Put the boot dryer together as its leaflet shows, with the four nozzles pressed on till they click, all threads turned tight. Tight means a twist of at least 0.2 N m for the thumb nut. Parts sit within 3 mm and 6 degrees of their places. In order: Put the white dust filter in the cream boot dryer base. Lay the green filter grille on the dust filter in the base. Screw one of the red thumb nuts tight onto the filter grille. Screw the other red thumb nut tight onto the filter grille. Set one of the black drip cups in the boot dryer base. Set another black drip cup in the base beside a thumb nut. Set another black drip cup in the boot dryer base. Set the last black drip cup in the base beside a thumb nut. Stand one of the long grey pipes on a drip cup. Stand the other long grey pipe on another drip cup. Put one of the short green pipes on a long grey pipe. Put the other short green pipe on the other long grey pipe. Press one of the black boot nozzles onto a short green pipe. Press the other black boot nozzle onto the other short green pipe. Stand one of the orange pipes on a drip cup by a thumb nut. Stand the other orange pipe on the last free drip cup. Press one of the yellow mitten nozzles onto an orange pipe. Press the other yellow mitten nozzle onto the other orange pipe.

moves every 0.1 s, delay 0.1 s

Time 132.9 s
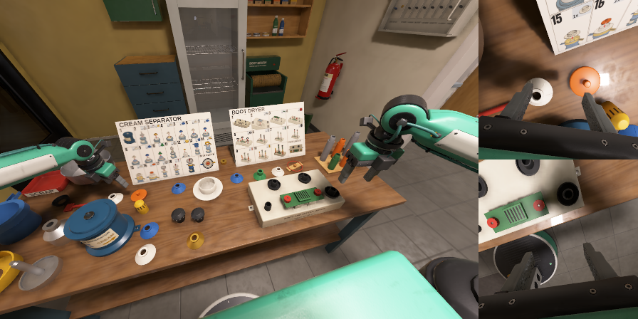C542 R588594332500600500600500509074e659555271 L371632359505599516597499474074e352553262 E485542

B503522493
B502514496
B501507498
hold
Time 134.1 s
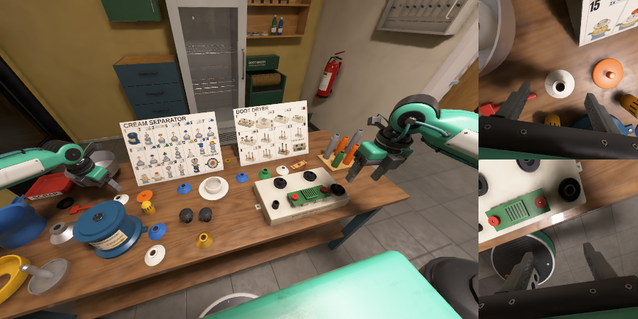C542 R596595333499600500600501509074e657554265 L363631352504599516597500478082e346553256 E485542

R516498501 L450490468500493500500e489497466
L447493474500494500500e492499472
R500500500 L443498482500494500500
L442504490500494500500
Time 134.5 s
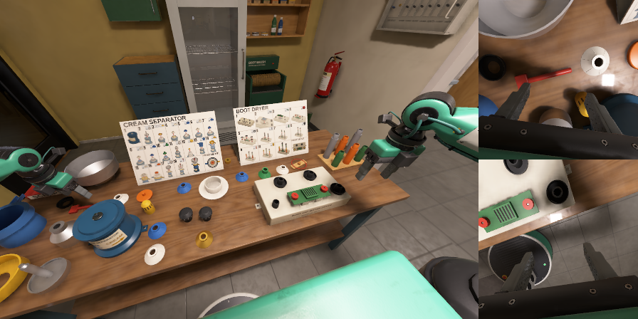C542 R602593334499600500600501509074e658553261 L342627340503599517599500486082e341551241 E485542

R500500499500500499500 L444516500500493500500
L449523509500493501500
L457529515501494501500
L465530517501495501500e512515535
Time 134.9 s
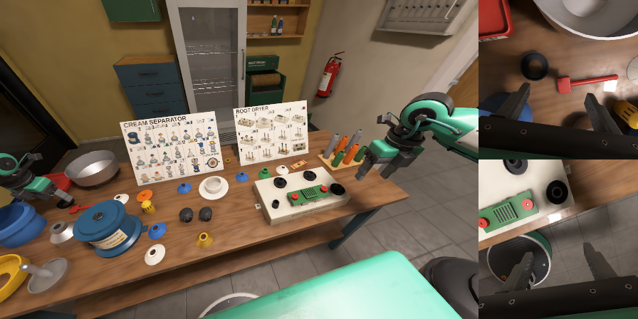C542 R602594334500600500600500509074e658553261 L320635341501599517600499496082e342556243 E485542

Re500498501 L474526515501496501500
L483519513500497501500
L492511507
hold
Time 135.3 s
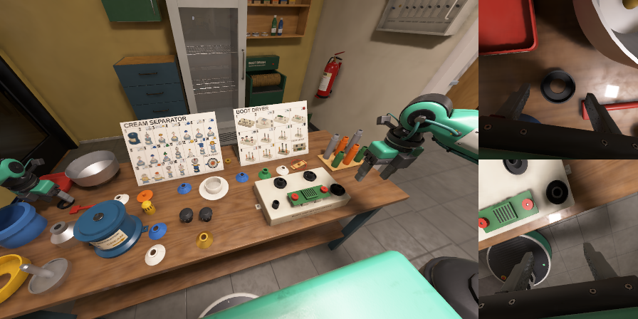C542 R602594334500600500600500509074e658553261 L309645347500599517600499501082e346563255 E485542

hold
hold
L501506500501500500500
L502513500
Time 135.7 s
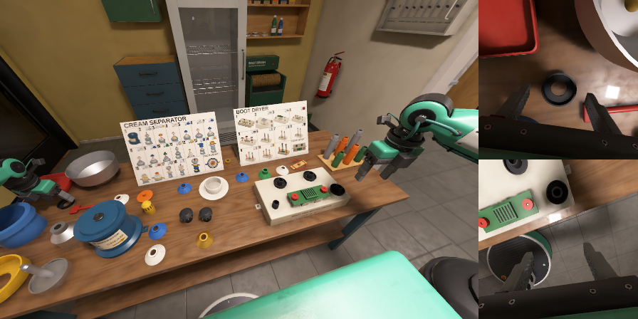C542 R602594334500600500600500509074e658553261 L309646347500599517600500501082e347563257 E485542

L502515500
L501511500
L500506499
hold
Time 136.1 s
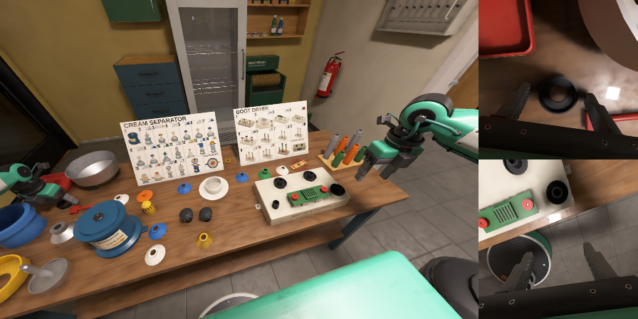C542 R602594334500600500600500509074e658553261 L310651347500598517600500501082e347566258 E485542

L501499499
hold
L501499499500499500470
hold
hold
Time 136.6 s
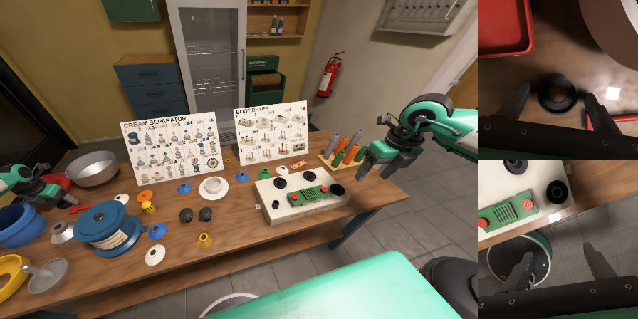C542 R602594334500600500600500509074e658553261 L310652347500598518600500502078e347567258 E485542

hold
L500497499
L500489499500500500495
L501480499
